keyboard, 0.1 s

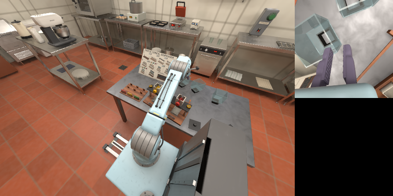R 395 602 769, 44 89 10, 24 -1 -97, 20. Base. Camera 777, 0 76 65, 100 0 0

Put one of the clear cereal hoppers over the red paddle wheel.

> d5 f3 w9 q4 l1
